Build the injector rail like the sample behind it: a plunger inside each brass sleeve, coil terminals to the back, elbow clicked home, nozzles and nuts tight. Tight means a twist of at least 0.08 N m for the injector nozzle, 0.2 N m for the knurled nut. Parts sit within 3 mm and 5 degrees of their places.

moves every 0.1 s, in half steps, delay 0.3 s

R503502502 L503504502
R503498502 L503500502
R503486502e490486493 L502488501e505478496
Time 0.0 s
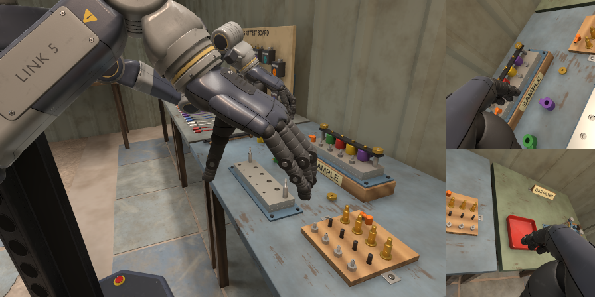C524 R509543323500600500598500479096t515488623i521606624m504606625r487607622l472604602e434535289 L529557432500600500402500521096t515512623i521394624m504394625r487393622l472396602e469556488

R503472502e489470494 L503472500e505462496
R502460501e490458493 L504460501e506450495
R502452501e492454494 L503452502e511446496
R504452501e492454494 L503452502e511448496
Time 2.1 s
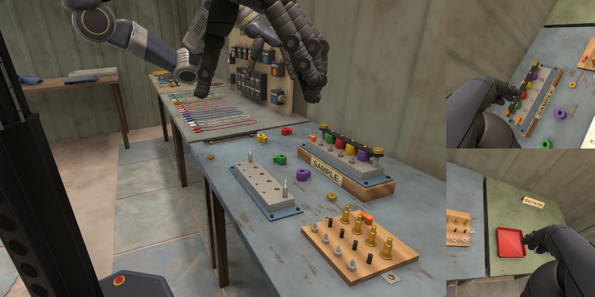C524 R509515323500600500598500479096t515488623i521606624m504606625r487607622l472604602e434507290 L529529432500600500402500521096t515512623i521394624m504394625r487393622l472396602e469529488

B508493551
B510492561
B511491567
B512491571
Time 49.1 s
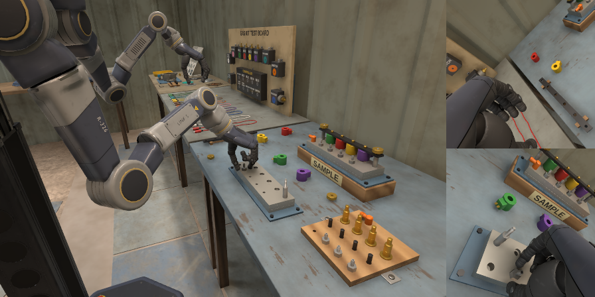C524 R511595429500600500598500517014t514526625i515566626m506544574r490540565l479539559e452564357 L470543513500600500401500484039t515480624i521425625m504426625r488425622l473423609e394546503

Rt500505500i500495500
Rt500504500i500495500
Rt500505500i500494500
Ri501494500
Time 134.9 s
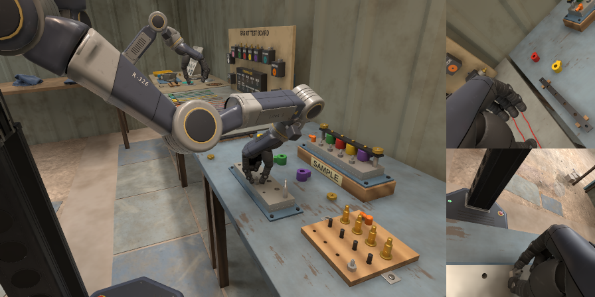C524 R518594408500600500402500518003t515534625i515560626m507543574r490540566l478539559e487542366 L470543513500600500401500484039t515480624i521425625m504426625r488425622l473423609e393546503

R504506501500550500500m500500497r500500497l501501497
R504504501500590500500t502516495m500500497r500500497
R506504499502608501500m500500497l501500498
R506504499502612501500m500500497r500500497l500500498
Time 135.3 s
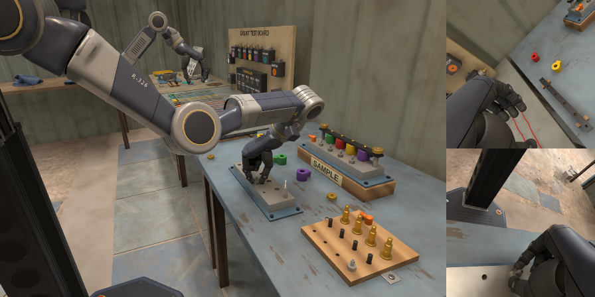C524 R518595408501600499406501534001t515535624i516559625m507543571r490540563l479540557e485545363 L470543514500600500401500484039t515480624i521425625m504426625r488425622l473423609e393546503

R504504501500612500500
R504504501500610500500m500500497r500501497l500500498
R504504501500610500500
R506504502500610500500m500500497r500501497l500501498
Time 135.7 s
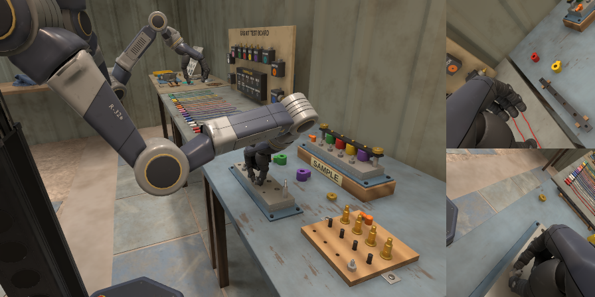C524 R518595408500600500461500592001t515535624i516559625m507544568r490540560l479540554e467559356 L470543513500600500401500484039t515480624i521425625m504426625r488425622l473423609e393546503

R506504502500608500500
R504504501500606500500m500501498r500501498l500501498
R504504501501600498500
R506504502501596498500
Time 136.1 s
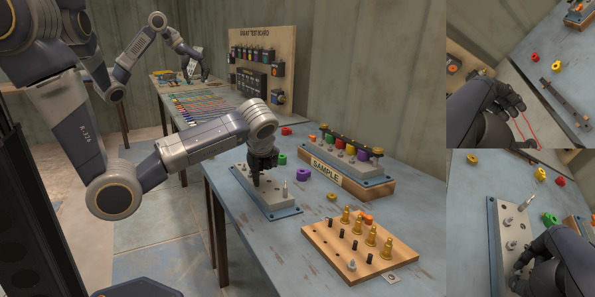C524 R518595408500600499541501591001t515535624i516558625m507544565r490541557l478541552e447566354 L470543513500600500401500484039t515480624i521425625m504426625r488425622l473423609e393546503

R506504502500594500500m500501499r499502499
R506504502500592500500
R506506502500594500500
R507506500500602500500
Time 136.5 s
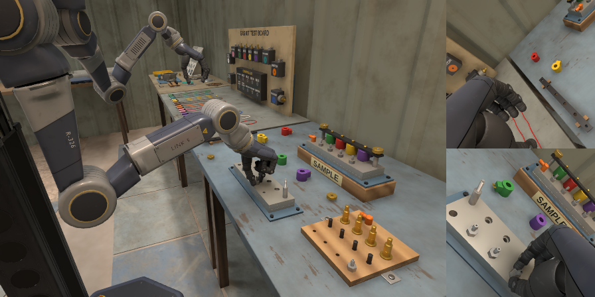C524 R518595408500600500592500540002t515535624i516558625m507545564r490542556l478541551e438567353 L470543513500600500401500484039t515480624i521425625m504426625r488425622l473423609e394546503

R506504499499610502500
R506506499499612502500t505517494
R506506499499612502500
R506504499499614502500
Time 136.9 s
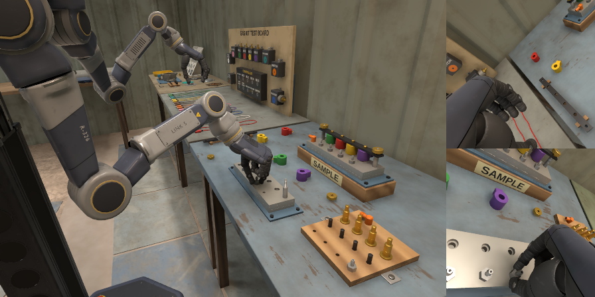C524 R518595408500600501594500466002t514535624i517558625m507545563r490543556l478541551e447565359 L470543513500600500401500484039t515480624i521425625m504426625r488425622l473423609e394546503

R506504499499600502500
R504504501498558503500
hold
Rt507517494i502487495
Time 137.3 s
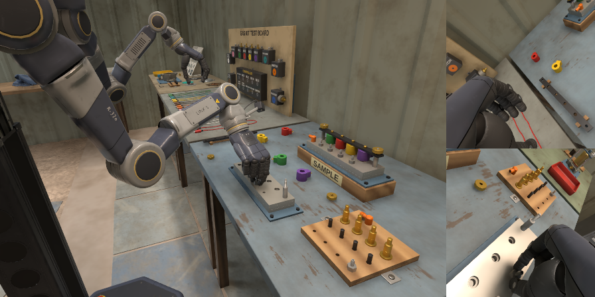C524 R518595408501600501542500409002t513534624i516558625m507545563r490543556l478541551e459559375 L470543514500600500401500484039t515480624i521425625m504426625r488425622l473423609e394546503

hold
Rt504512497i501492497
R507504500499498502500t500503499i500498499
R507504500499496502500t499499500i500501500
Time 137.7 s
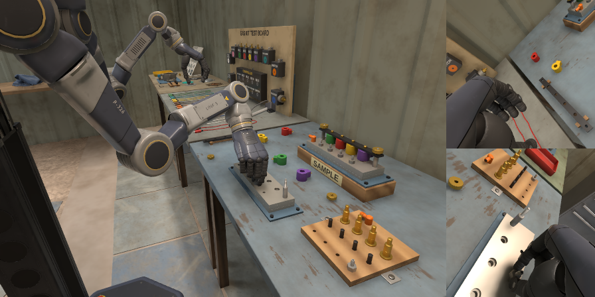C524 R518595408501600500534500406002t514534624i517558625m507545563r490543556l478541551e460557377 L470543513500600500401500484039t515480624i521425625m504426625r488425622l473423609e394546503

R506504499499494502500t500498500i500502500
R504504501500480503500t500497500i500503500
R504506501500446503500t501496500i500505500m500500501r500499501l500500501
R503506500499414502500i499504500m500498504r500498504l500500503
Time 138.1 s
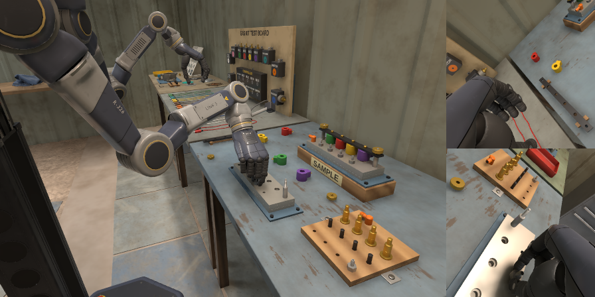C524 R518595408501600500536500407005t513532625i517559625m507545563r490543556l478541551e460558376 L470543514500600500401500484039t515480624i521425625m504426625r488425622l473423609e394546503

R500506500500398500500t501498500i499503500m500497506r500499503l500499503
R500506500500390500500t501498500r500498506l501498505
R502506501500388500500i499501500m500498504r500499504l501499503
R503506502500390500500m500500502r500500504l500500503
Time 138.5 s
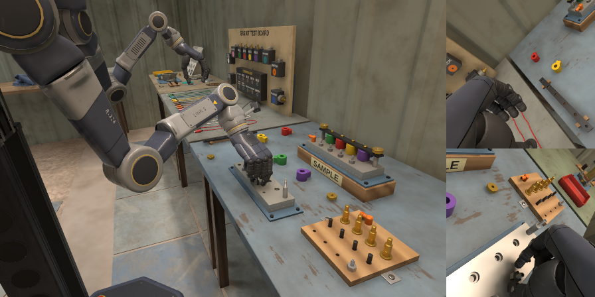C524 R519595408500600500580500440010t514529625i516564625m507543567r490542559l478541553e452563365 L470543513500600500401500484039t515480624i521425625m504426625r488425622l473423609e394546503

R503504502500398500500t501500500m500500502r500501503l500500502
R503504500500404500500t500501500m500500502r500500502
R504506498500408500500r500500502l501500501
R503506500501408498500m499500502l501500501
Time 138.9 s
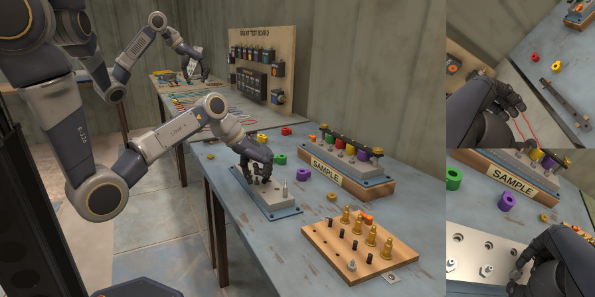C524 R518595408499600500599501517011t515528624i515565625m507542570r490541563l478540557e440567354 L470543513500600500401500484039t515480624i521425625m504426625r488425622l473423609e394546503

R504506501500404500500r500499501
R504506501500398500500m500501501r500499501
R502506501500394500500m500501501l500499501
R503506500500390500500m500501501
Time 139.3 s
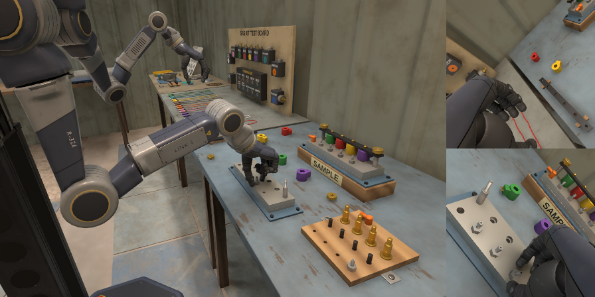C524 R518595408500600499564500576010t515529625i515565625m506542572r490541565l479540559e442567354 L470543513500600500401500484039t515480624i521425625m504426625r488425622l473423609e394546503

R503506500500388500500m500501501
R503506500500388503500m500501501
R503506500499388502500m500501501
R503506500500388500500
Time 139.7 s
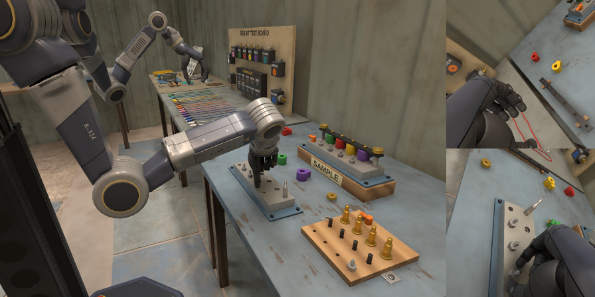C524 R518595408501600500489500599010t515529624i515565625m506543573r490540566l478539560e460562356 L470543514500600500401500484039t515480624i521425625m504426625r488425622l473423609e393546503

R503506500500388500500
R506506499500390500500
R507506500500408500500
R509506502500450503500
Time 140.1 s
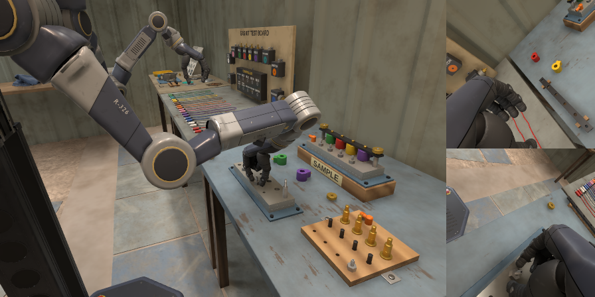C524 R518595408501600500418501557010t515529624i515565625m506543574r490540566l478539560e480550360 L470543514500600500401500484039t515480624i521425625m504426625r488425622l473423609e393546503

R507508500500484503500
hold
hold
Rt500505500i500496500
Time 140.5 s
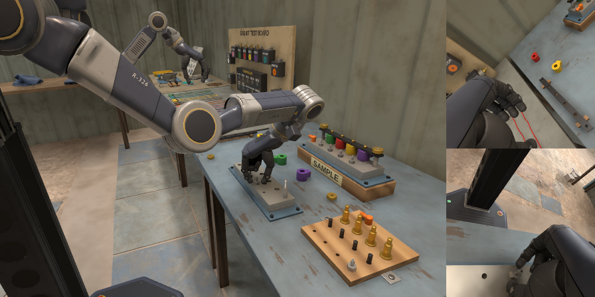C524 R518595408500600500402500518010t515529624i515565625m506543574r490540566l478539560e487542366 L470543514500600500401500484039t515480624i521425625m504426625r488425622l473423609e393546503

hold
R506506502t500505500i500495500
Rt500505500i500495500
R507506500500500500500t500505500i501495500
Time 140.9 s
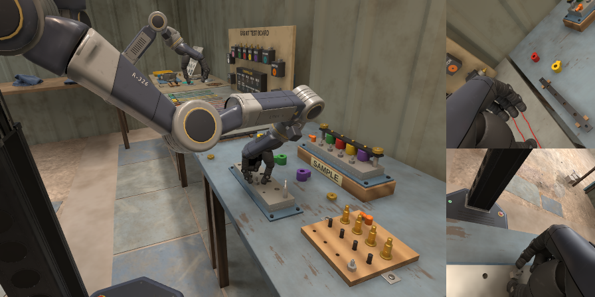C524 R518595408500600500402500518007t515531625i515563625m506543574r490540566l478539560e487542366 L470543513500600500401500484039t515480624i521425625m504426625r488425622l473423609e393546503

Rt500502500i500499500
Rt501508497i501492497m500500499r500500499l501500499
Rt502516494i503484494m500500497r500500497l501501497
Rt503523490i504477490
Rt503522491m500500497r500500497
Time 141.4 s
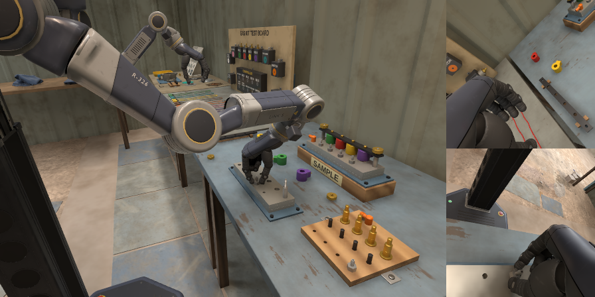C524 R518595408500600500402500518002t515535625i516560626m506544574r490540566l479539559e487542366 L470543514500600500401500484039t515480624i521425625m504426625r488425622l473423609e393546503

R506506502500516500500m500500497r500500497l501500498
R504506501500556500500m500500497l501500498
R504506498500588500500t506521492m500500497r500500497l500500498
R504506498500600500500t508522492m500500497r500500497l500500498
R504504501500604500500t511522492i498480491m500500497l500500498
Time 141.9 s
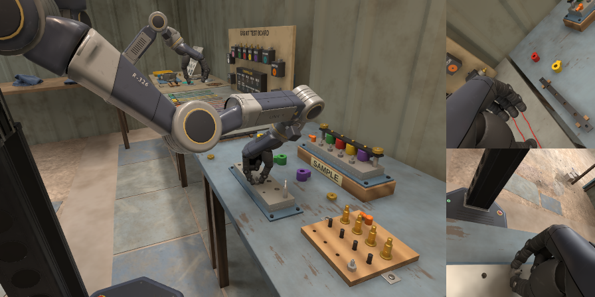C524 R518595408500600500404500528000t513536624i522558625m506544570r490540562l479540556e485545364 L470543514500600500401500484039t515480624i521425625m504426625r488425622l473423609e393546503

R504504501502604501500m500500497r500501497l500501498
R504506501501604498500
R506506499500602500500i504480492m500501498l500501498
R504506501500602500500
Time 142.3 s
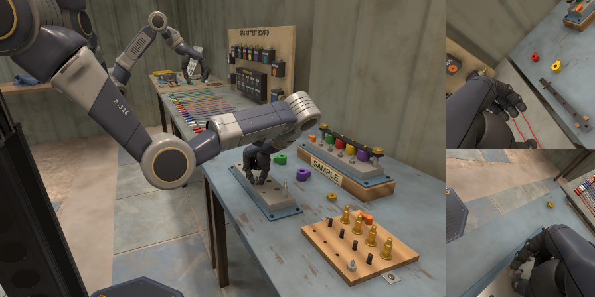C524 R518595408500600499449500586000t513535624i516558625m507544566r490540559l479540553e468558357 L470543513500600500401500484039t515480624i521425625m504426625r488425622l473423609e393546503

R504506501500602500500t503523490m500501498r500501499l500501499
R502506501500598500500
R502506501500584500500i500479490r500502499
R503506502501574498500
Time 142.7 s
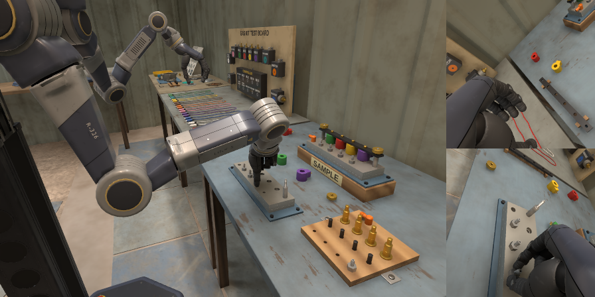C524 R519595408500600500524500597001t518535625i519558626m507545564r490541557l478541551e449565355 L470543513500600500401500484039t515480624i521425625m504426625r488425622l473423609e393546503

R506506502500570500500
R504504501500568500500
R504504501498568499500t507523491i499479490
R506504502498558499500
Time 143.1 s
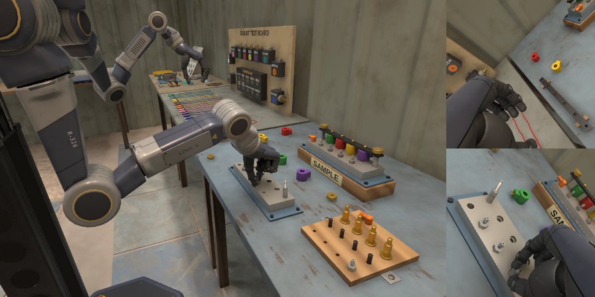C524 R518595407500600500576500565001t515535624i521557625m507545562r490543556l478542551e439567353 L470543514500600500401500484039t515480624i521425625m504426625r488425622l473423609e394546503

R507504500498532499500t507523491i500480491
Rt503524491i504482493
hold
R506504502t501523491
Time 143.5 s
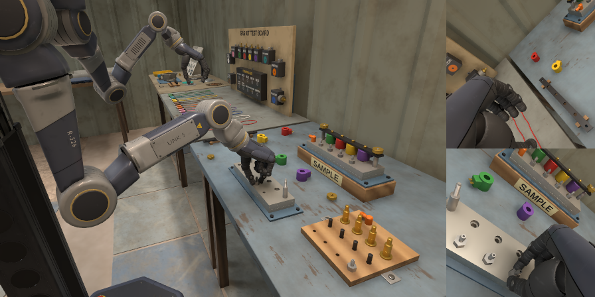C524 R518595407500600500597500525002t520535624i516557625m507545562r490543556l478542551e438567353 L470543514500600500401500484039t515480624i521425625m504426625r488425622l473423609e394546503

Rt500515495i499487495
R504504505500496500500t500503499i497497499
R504504505500494500500t500499500i497501500
R505504504502492501500t501498500i499503500
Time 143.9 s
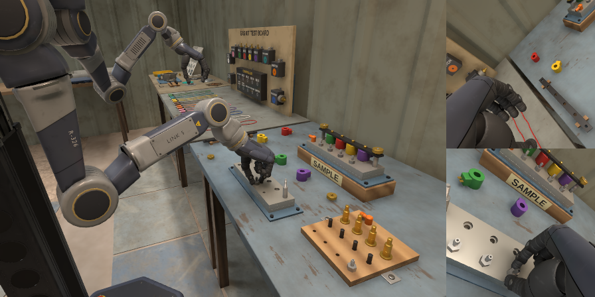C524 R518595407500600500597500523002t521534625i521557625m507545562r490543556l478542551e438567353 L470543513500600500401500484039t515480624i521425625m504426625r488425622l473423609e394546503

R505504504500490503500t501497500i499504500
R503504502499490502500t500495500i499506500m500499502r500499501l500499501
R502506501500492500500t498495499i499505500m500499506r500497503l500500503
R502506501t497497499i499503500m500499509r500498506l500499503
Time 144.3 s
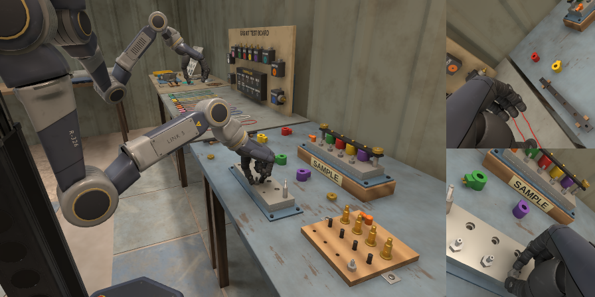C524 R519595407500600500596500527006t520531625i517559625m507545562r490543556l478542551e439567353 L470543514500600500401500484039t515480624i521425625m504426625r488425622l473423609e394546503

R502504501500498500500t496500500i498502500m500499507r500499504l501498506
Rt497501500m500500505r500500503
Ri499501500r500500502l500500503
Rm500500502r500500502l500500502
